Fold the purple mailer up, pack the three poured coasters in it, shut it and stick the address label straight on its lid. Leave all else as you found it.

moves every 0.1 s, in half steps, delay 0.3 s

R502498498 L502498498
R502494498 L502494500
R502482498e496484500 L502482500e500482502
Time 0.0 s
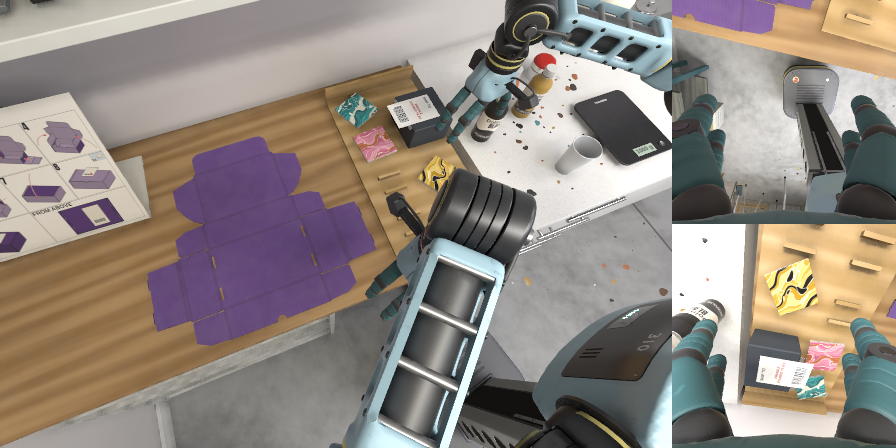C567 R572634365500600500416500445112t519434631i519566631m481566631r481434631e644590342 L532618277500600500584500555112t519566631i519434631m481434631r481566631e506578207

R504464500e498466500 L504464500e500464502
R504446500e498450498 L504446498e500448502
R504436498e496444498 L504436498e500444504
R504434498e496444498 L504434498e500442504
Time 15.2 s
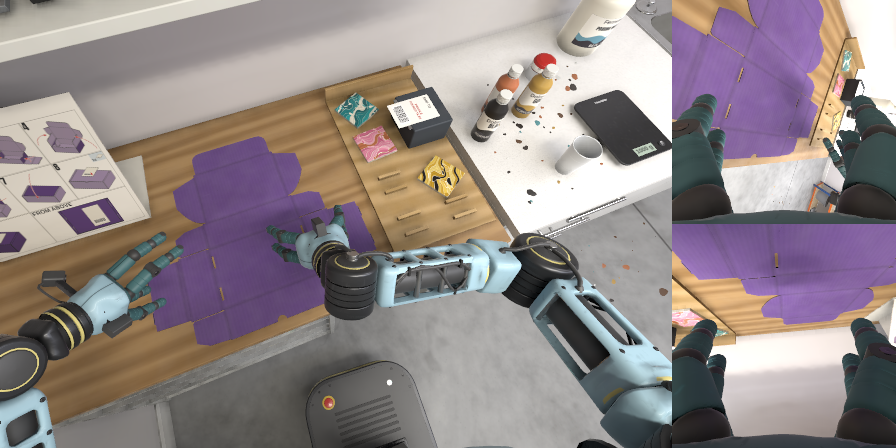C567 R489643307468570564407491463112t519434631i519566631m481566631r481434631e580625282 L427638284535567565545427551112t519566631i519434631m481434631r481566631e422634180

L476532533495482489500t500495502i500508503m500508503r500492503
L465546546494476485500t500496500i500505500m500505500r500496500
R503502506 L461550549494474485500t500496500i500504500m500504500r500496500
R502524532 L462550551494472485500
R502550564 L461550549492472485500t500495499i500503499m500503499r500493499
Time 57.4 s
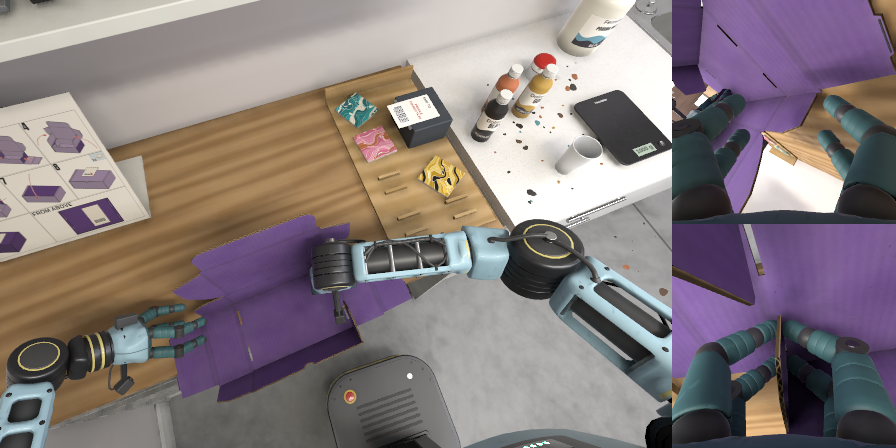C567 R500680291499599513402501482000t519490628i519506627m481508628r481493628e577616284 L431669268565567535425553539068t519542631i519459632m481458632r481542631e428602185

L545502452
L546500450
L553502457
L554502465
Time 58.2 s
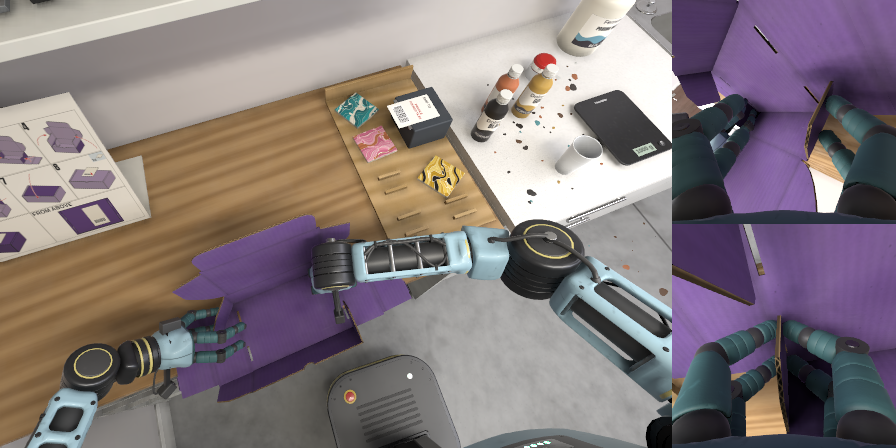C567 R501680291499599513402501482000t519490628i519506627m481508628r481493628e577616284 L450670264565567536424552540069t518543631i519458632m481458632r481543631e428596180

L557500501r500497500
L554500514r500496500
L543500523
L531500525r500496500
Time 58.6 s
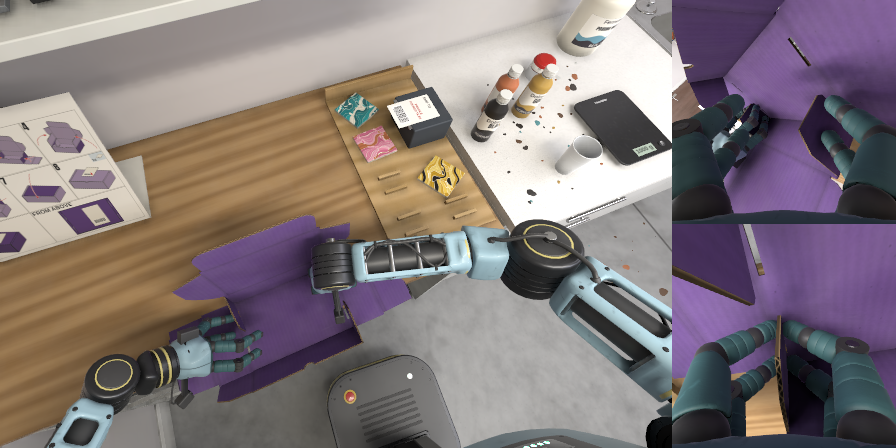C567 R501680291499599513402501482000t519490628i519506627m481508628r481493628e577616284 L458669260565567535424552540069t518543631i519458632m481458632r481545631e429591178

L521500524
L517502522
hold
hold
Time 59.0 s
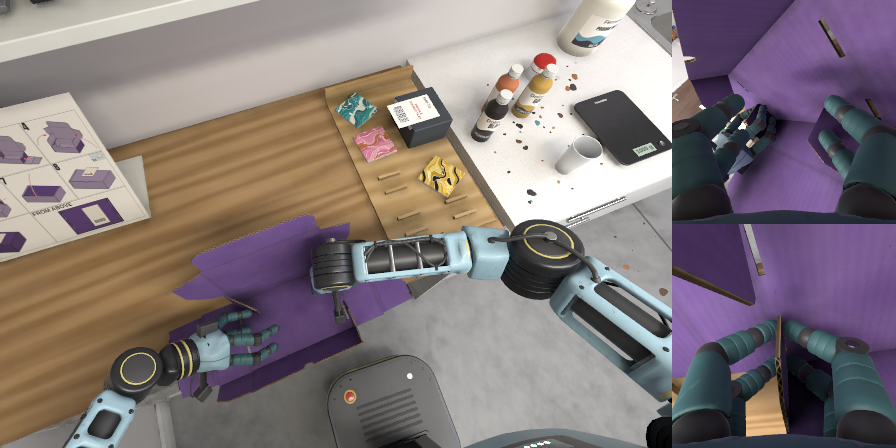C567 R501680291498599513402501482000t519490628i519506627m481508628r481493628e577616284 L465669264565567535425552540069t518543631i519458632m481458632r481542631e428593179

L500500504
Lr500501500
hold
hold
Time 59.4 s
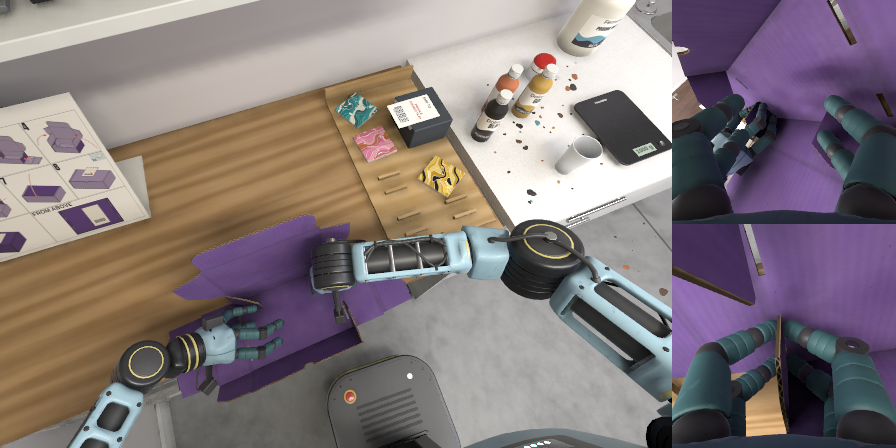C567 R500680291498599513402501482000t519490628i519506627m481508628r481493628e577616284 L467670266565567535425553540069t518543631i519458632m481458632r481541631e428596180

hold
Lr500502501
L498502504
hold
L498504504r500502500
L500502504
Lr500502499
hold
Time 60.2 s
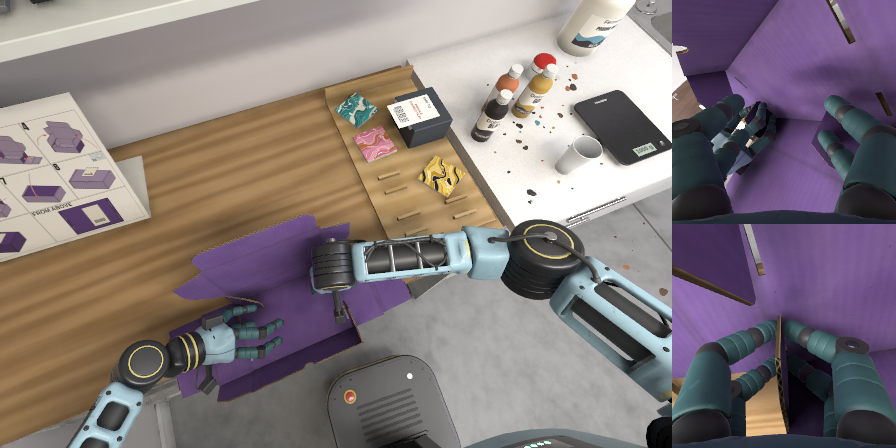C567 R500680291498599513402501482000t519490628i519506627m481508628r481493628e577616284 L466670266565567535425552540069t518543631i519458632m481458632r481542632e428596180

hold
L491500489
L477500477
L458500467
L444500470
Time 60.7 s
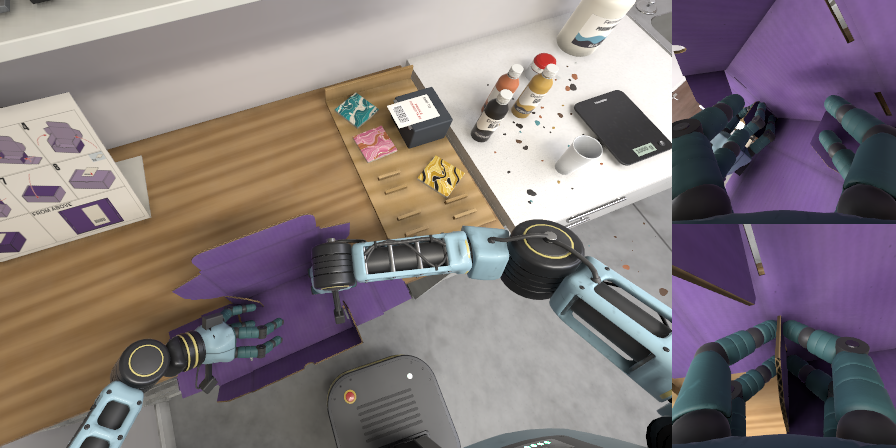C567 R500680291498599513402501482000t519490628i519506627m481508628r481493628e577616284 L466670266565567535425552540069t518543631i519458632m481458632r481543631e428596180

L434492488
L428484503r500499500
L414480486t500495500i500507500m500507500r500492500
L402484455498498500500t500489499i500517498m500517498r500482499
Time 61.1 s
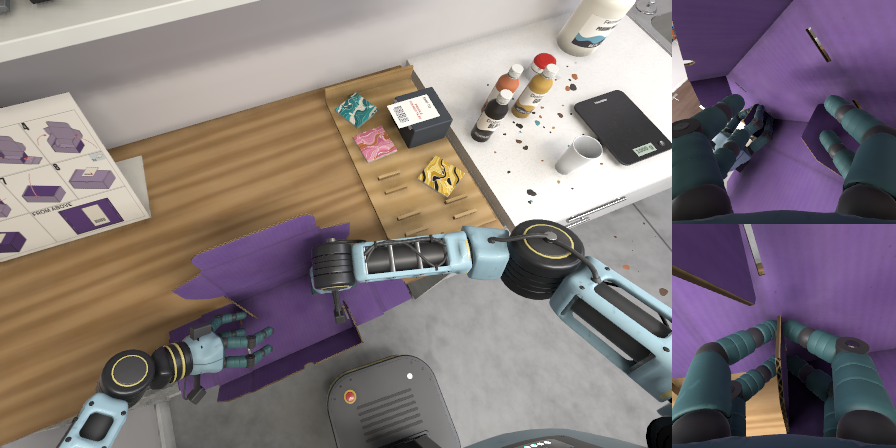C567 R500680291498599513402501482000t519490628i519506627m481508628r481493628e577616284 L461670261565567535425552540069t518543631i519458632m481458632r481544631e429592178

L411490430491488495500t500497500i500504500m500504500r500495501
L434498421480478488500t500501500i500497500m500497500r500502500e509460475
L470510419467462480500e512464468
L501518419459450473500e514468466
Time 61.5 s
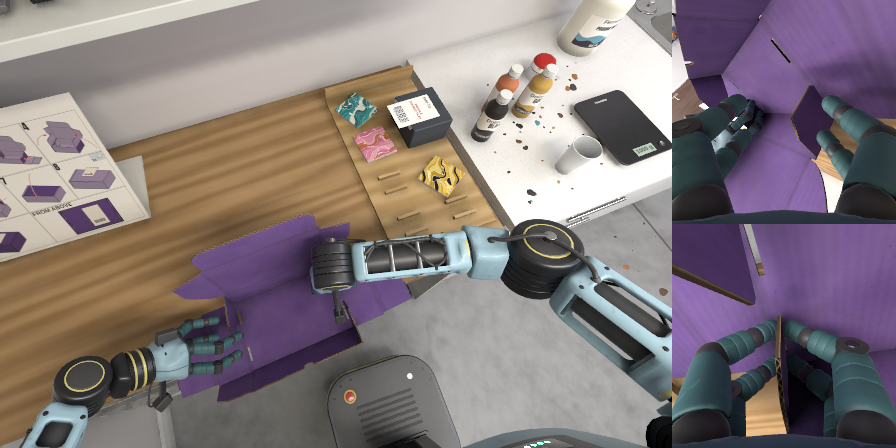C567 R500680291498599513402501482000t519490628i519506627m481508628r481493628e577616284 L447667258565567535425553540059t518538631i519463631m481463631r481538631e429589177

L519522419452442469500t500501500e517470460
L525522421450442468500e519476457
L533522424452444467500e519480459
L546524432456450471500e520484461
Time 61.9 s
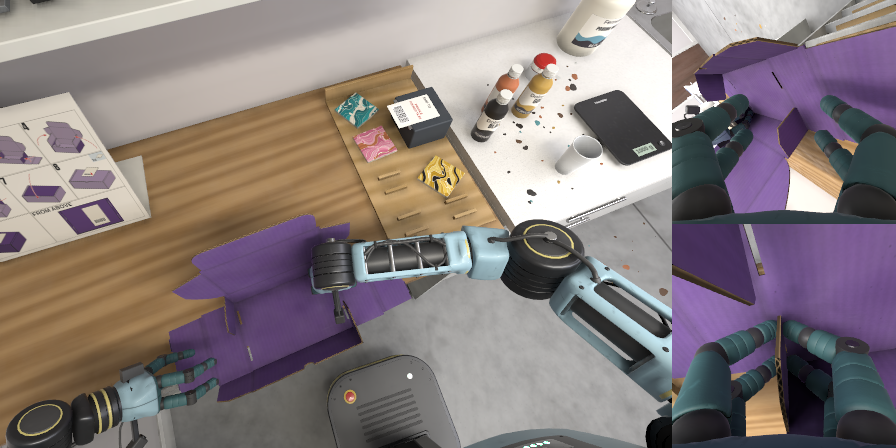C567 R500680291498599513402501482000t519490628i519506627m481508628r481493628e577616284 L439668244565566538425564516062t518539631i519461631m481461631r481539631e431582173

L574520465470466481500e516496466
L595512503485484490500e511508473
L573496536e504516483
L532480551e499516494
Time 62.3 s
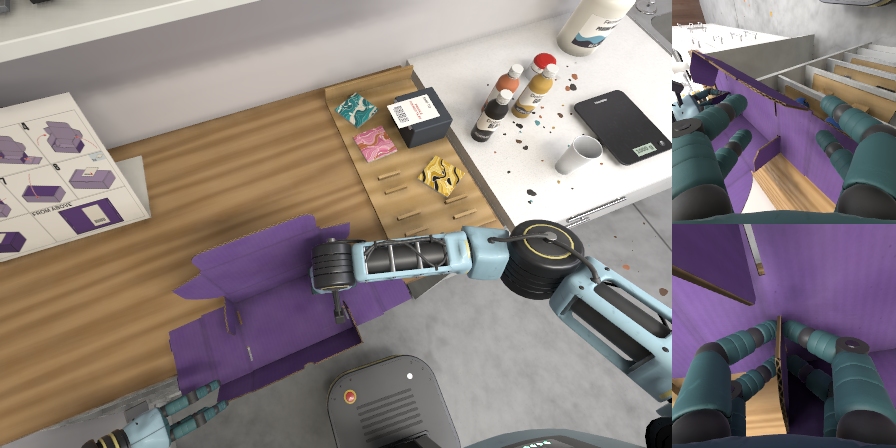C567 R500680291498599513402501482000t519490628i519506627m481508628r481493628e577616284 L445671231564564542441576474063t518539631i519460631m481460631r481540631e434578166

L503470556
L499468561
L507468562
L517470562
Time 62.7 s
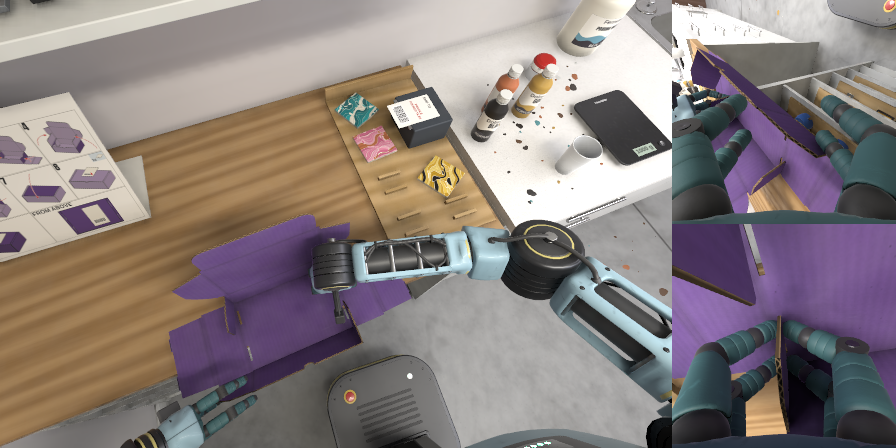C567 R501680291498599514402501482000t519490628i519506627m481508628r481493628e577616284 L457672234564564542446577465063t518540631i519460631m481460631r481540631e436579162

L523474560
L527476555
L530480551r500497501
L536482546
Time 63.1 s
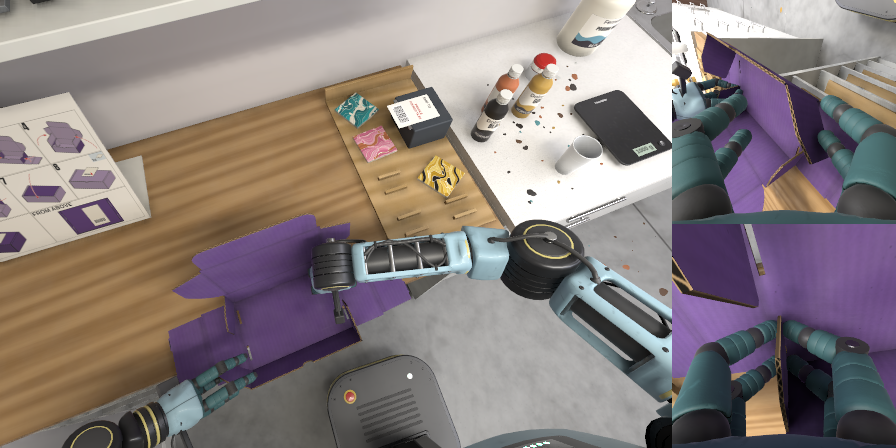C567 R500680291498599514402501482000t519490628i519506627m481508628r481493628e577616284 L457666244564564542446576464063t518540631i519460631m481460631r481542631e434581164

L541490537r500498500
L547496527r500500499
L548504514r500501500
L549508506t500498500r500501500
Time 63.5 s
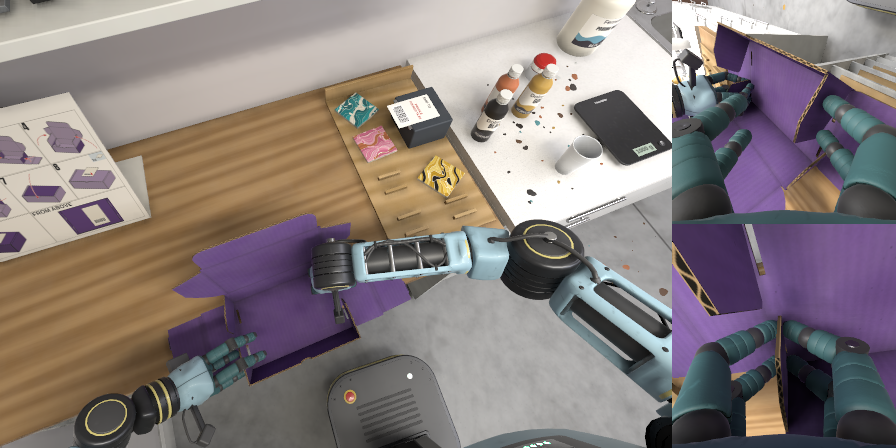C567 R500680291498599514402501482000t519490628i519506627m481508628r481493628e577616284 L462663252564565542446576465065t519542631i519460631m481460631r481540631e433583167

L540510501t500498500
L530510498
L518506498
hold
